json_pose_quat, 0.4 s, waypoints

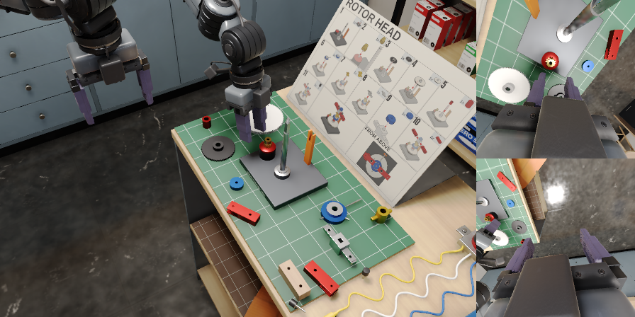R 391 29 1127, 0 0 -100, 0 -100 0, 94. L 392 298 935, 20 1 -98, 35 -94 6, 40. Base. Camera 979 -54 1619, -58 31 -75, 48 88 0
{"right": {"position": [0.391, 0.029, 1.127], "rotation": [0.000, -1.000, 0.000, 0.000], "gripper": 0.094}, "left": {"position": [0.392, 0.298, 0.935], "rotation": [0.014, 0.979, 0.178, 0.100], "gripper": 0.040}, "base": [0.000, 0.000, 0.000]}

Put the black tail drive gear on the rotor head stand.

{"left": {"position": [0.342, 0.247, 0.922], "rotation": [0.007, 0.956, 0.026, 0.292]}}
